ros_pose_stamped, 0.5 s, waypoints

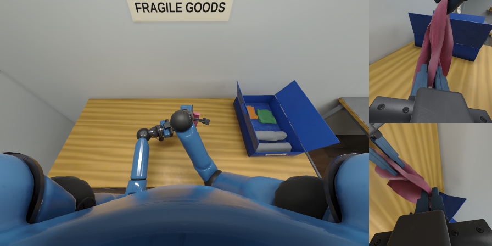R 483 -28 313, 68 -17 -72, 73 0 69, 8. L 483 15 202, 40 -90 -16, -92 -38 -11, 15. Base. Head 0 58. Camera 99 0 830, 53 0 -85, 0 -100 0
right_pose: {position: {x: 0.4828, y: -0.0275, z: 0.3130}, orientation: {x: 0.677, y: 0.632, z: 0.203, w: 0.318}}
right_gripper: {position: 0.0082}
left_pose: {position: {x: 0.4827, y: 0.0147, z: 0.2021}, orientation: {x: 0.614, y: -0.450, z: 0.561, w: 0.325}}
left_gripper: {position: 0.0154}
base: {forward: 0.0000, left: 0.0000, turn_left: 0.000}
head: {pan: -0.001, tilt: 1.011}

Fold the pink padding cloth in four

right_pose: {position: {x: 0.4828, y: -0.0275, z: 0.3131}, orientation: {x: 0.677, y: 0.632, z: 0.203, w: 0.318}}
right_gripper: {position: 0.0044}
left_pose: {position: {x: 0.4827, y: 0.0147, z: 0.2022}, orientation: {x: 0.614, y: -0.450, z: 0.561, w: 0.325}}
